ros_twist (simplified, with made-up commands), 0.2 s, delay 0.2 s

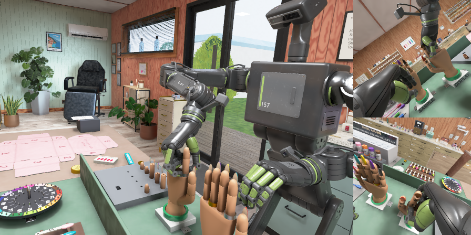R 530 49 958, -2 36 -93, 100 -3 -3, 9, tips 18 29 106, 18 62 108, 6 44 66, -10 42 59, -22 41 54. L 451 177 940, 63 -19 -75, -72 21 -66, 8, tips 15 -36 124, 21 -58 125, 4 -58 125, -12 -58 122, -28 -60 109. Camera 858 461 1218, -57 -80 -21, -82 57 6

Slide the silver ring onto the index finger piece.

right_twist: {linear: {x: 0.000, y: -0.001, z: 0.005}, angular: {x: 0.00, y: 0.00, z: 0.00}}
right_gripper: {position: 0.013}
right_thumb: {thumb_x: -0.004, thumb_y: -0.025, thumb_z: 0.005}
right_index: {index_x: -0.004, index_y: 0.025, index_z: 0.000}
right_middle: {middle_x: 0.000, middle_y: 0.000, middle_z: 0.000}
right_ring: {ring_x: 0.000, ring_y: 0.000, ring_z: 0.000}
right_little: {little_x: 0.000, little_y: 0.000, little_z: 0.000}
left_twist: {linear: {x: 0.000, y: 0.000, z: 0.000}, angular: {x: 0.00, y: 0.00, z: 0.00}}
left_gripper: {position: 0.008}
left_thumb: {thumb_x: 0.000, thumb_y: 0.000, thumb_z: 0.000}
left_index: {index_x: 0.000, index_y: 0.000, index_z: 0.000}
left_middle: {middle_x: 0.000, middle_y: 0.000, middle_z: 0.000}
left_ring: {ring_x: 0.000, ring_y: 0.000, ring_z: 0.000}
left_little: {little_x: 0.000, little_y: 0.000, little_z: 0.000}
